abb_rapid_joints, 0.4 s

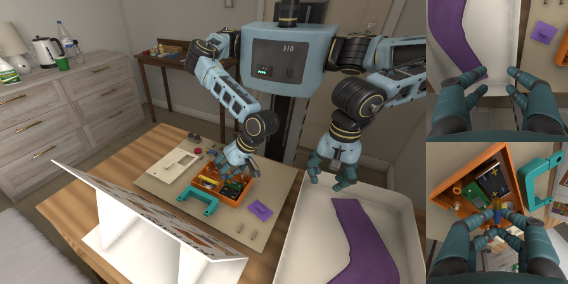R joints 96 -8 -114 66 -87 94 -79, 482 -11 80, 7 -45 -89, 86 -42 28, 8, tips 19 -12 130, 19 13 131, -19 6 128, -19 -6 128. L joints 122 59 -124 110 104 -80 135, 441 265 155, -3 0 -100, 0 -100 0, 32, tips 19 24 131, 19 -24 131, -19 -24 131, -19 24 131. Torso joints 629. Base. Camera 914 242 563, -67 -45 -59, -53 85 -4
T_ROB_R: MoveAbsJ [95.9,-7.7,-114.0,66.0,-86.8,94.0,-79.4], vmax, fine, tool0;
T_ROB_R: g_MoveTo 8.1;
T_ROB_R: Set_thumb [18.6,-11.6,130.3];
T_ROB_R: Set_index [18.6,12.7,130.8];
T_ROB_R: Set_middle [-18.6,5.8,127.5];
T_ROB_R: Set_ring [-18.6,-5.5,127.7];
T_ROB_L: MoveAbsJ [121.7,58.7,-124.0,110.5,104.1,-80.3,135.3], vmax, fine, tool0;
T_ROB_L: g_MoveTo 32.2;
T_ROB_L: Set_thumb [18.6,24.1,131.4];
T_ROB_L: Set_index [18.6,-24.4,131.0];
T_ROB_L: Set_middle [-18.6,-24.4,131.1];
T_ROB_L: Set_ring [-18.6,24.4,131.1];
Set_torso [628.6];
Set_base [0.0,0.0,0.0];

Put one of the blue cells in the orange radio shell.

T_ROB_R: MoveAbsJ [97.9,-8.0,-116.7,70.9,-96.6,84.9,-96.0], vmax, fine, tool0;
T_ROB_R: g_MoveTo 0.0;
T_ROB_R: Set_thumb [18.6,0.0,125.8];
T_ROB_R: Set_index [18.6,-6.4,122.3];
T_ROB_R: Set_middle [-18.6,-4.8,122.2];
T_ROB_R: Set_ring [-18.6,5.0,122.3];
T_ROB_L: MoveAbsJ [121.7,58.7,-124.0,110.4,104.1,-80.3,135.3], vmax, fine, tool0;
T_ROB_L: g_MoveTo 32.9;
T_ROB_L: Set_thumb [18.6,24.3,131.4];
T_ROB_L: Set_index [18.6,-25.0,131.4];
T_ROB_L: Set_middle [-18.6,-24.8,131.2];
T_ROB_L: Set_ring [-18.6,24.8,131.2];
Set_base [0.0,0.1,0.0];
